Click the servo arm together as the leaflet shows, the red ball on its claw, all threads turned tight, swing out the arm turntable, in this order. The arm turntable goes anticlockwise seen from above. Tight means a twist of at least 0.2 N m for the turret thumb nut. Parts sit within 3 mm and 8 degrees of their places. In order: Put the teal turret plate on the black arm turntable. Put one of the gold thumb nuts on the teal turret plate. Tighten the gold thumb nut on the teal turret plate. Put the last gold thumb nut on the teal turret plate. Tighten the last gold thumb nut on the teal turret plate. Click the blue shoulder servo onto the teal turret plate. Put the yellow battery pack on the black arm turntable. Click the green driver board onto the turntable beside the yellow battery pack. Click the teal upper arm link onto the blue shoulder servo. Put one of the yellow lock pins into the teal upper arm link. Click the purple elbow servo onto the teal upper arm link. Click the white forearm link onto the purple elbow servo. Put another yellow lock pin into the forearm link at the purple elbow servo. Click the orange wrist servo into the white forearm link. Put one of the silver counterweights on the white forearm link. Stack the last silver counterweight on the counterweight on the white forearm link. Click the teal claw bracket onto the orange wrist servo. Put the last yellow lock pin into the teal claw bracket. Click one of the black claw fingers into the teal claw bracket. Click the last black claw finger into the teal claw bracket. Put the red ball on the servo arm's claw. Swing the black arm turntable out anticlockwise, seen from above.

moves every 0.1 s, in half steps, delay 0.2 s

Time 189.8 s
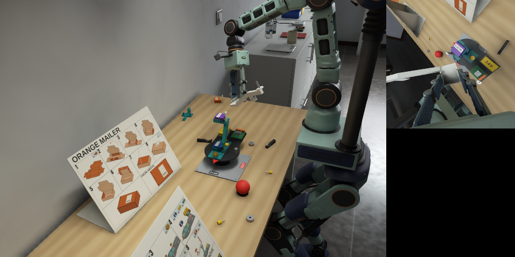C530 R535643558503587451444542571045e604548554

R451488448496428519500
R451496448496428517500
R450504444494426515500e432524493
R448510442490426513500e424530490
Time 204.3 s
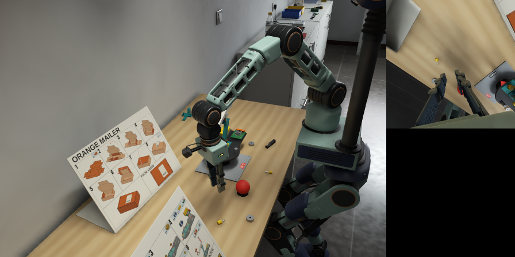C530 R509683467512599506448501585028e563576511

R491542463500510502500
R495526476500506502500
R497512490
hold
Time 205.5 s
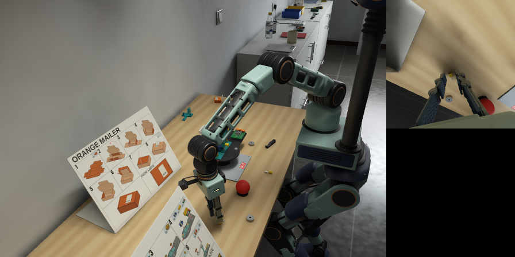C530 R507702454512599506454500589028e557592500

R502518502
R500510500
hold
hold
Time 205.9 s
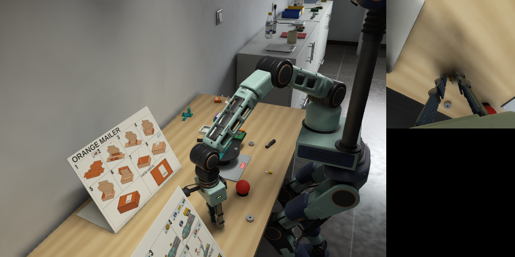C530 R507708454512599507451500587028e556595499

R500504500500500500490
R500504500500500500490
R500504500502500500490
R498504502502500500480
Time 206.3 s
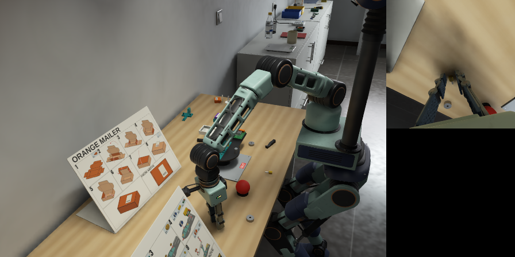C530 R508708454512599506451500587025e556594499

hold
hold
hold
hold
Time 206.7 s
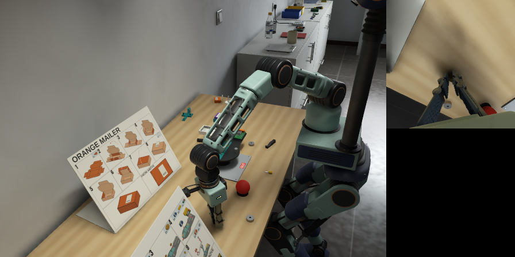C530 R508708454512599507451500587012e556595499

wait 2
R501480504
R501458510502494500500
R510448527504480497500
R519454548507464493500
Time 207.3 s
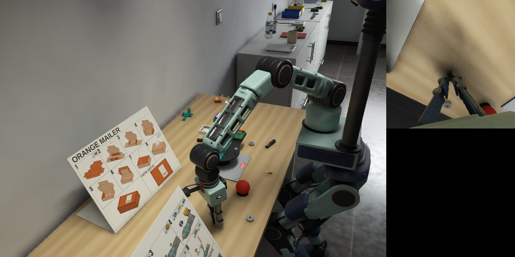C530 R508707454512599507451500587012e556594499

R526452571511446488500
R530446587512436486500
R535442596514430482500
R535442598513430478500
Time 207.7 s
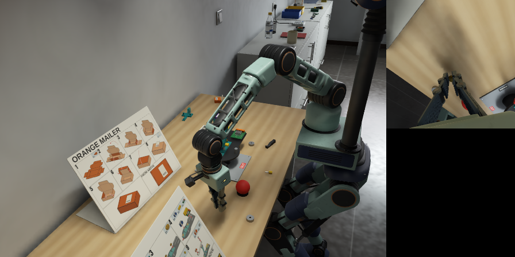C530 R511696464513598515430499572012e559585504

R535444598513430474500
R533442598514430472500
R533442596514432470500
R535442596514434466500
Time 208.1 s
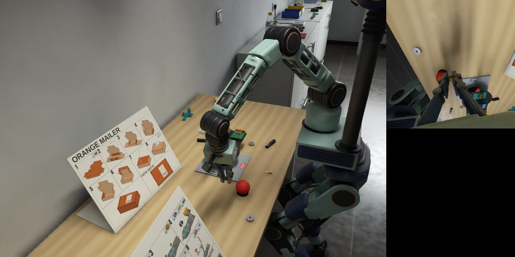C530 R518684485514594530404506526012e564573514

R535444596513436464500
R535442598513436460500e533466532
R535444594513438458500
R533444594512440456500
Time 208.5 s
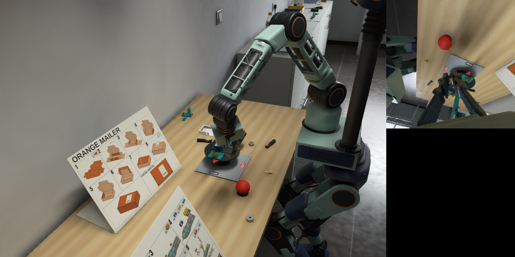C530 R526672507516587547407529478012e571565523

R526448591510446456500
R519454580511452458500
R507464564509460464500
R496476547508468471500
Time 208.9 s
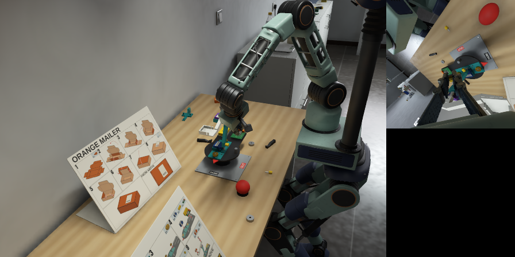C530 R533660527517578561438556445012e578558531

R490488530505478479500
R486496514502488488500
hold
R496500501
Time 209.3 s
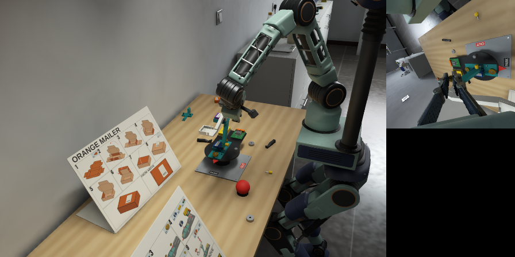C530 R533654538517570569467570437012e579557534

hold
hold
hold
R498500502500496498500
R496500503500494498500
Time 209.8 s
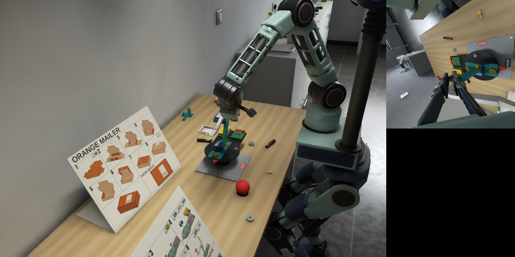C530 R531654539517570570470571436012e578557534

R496500503
R496500503
R494500503
R492500503
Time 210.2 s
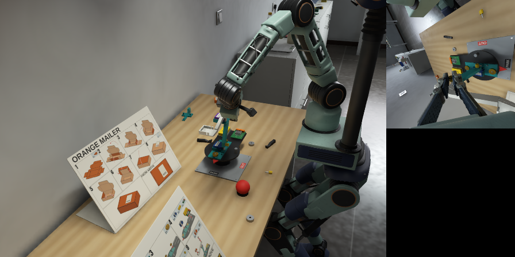C530 R531654539516570570472571436012e578557534

R494500503
R494500503
R492500503
hold
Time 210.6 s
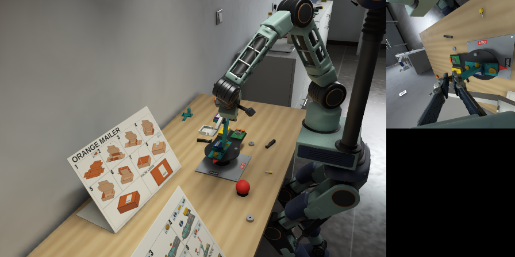C530 R530654539516570570472571436012e578558534

hold
R496498503
R496496503
hold
R500498500
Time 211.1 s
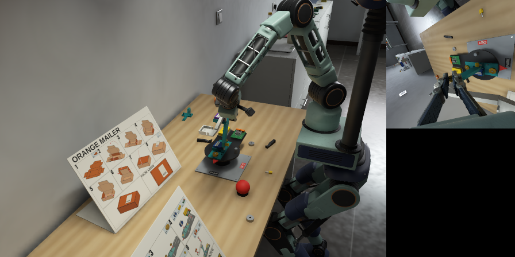C530 R530654539517570570472571436012e577558534

R500500498
R500504500
R500506500
R500506500
hold
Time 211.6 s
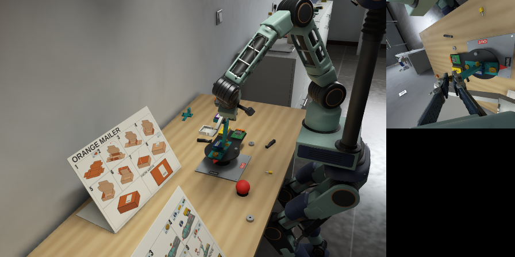C530 R529654540516570570472571436012e578558534

hold
R498504500
R498502500
hold
R498502500
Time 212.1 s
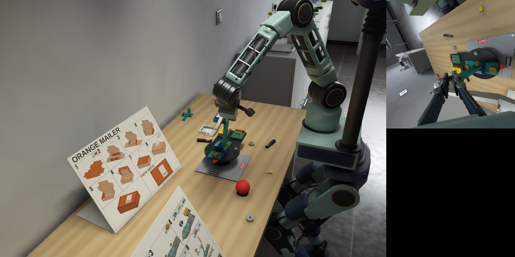C530 R529654540516569570472572436012e577558534

hold
hold
R490502503
R483502508
R483502508
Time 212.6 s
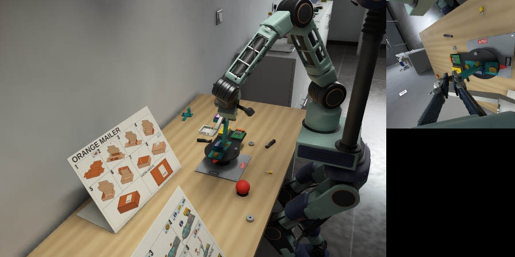C530 R529654540516569570472571436012e577558534

R489502506
hold
hold
R498500500500500500512
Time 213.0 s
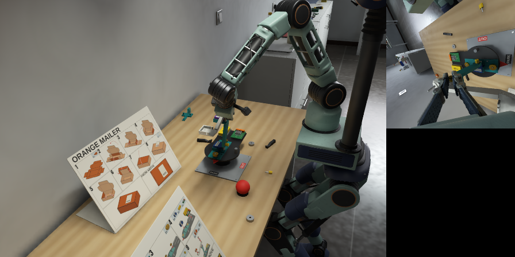C530 R526654541516569570472571436012e576558534

R500500500
hold
hold
hold
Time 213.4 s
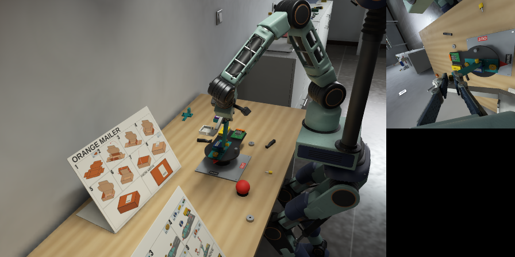C530 R526654541517569570472571436023e576559534

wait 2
R506484483
R512466468
R510442472
R503426490498502500532
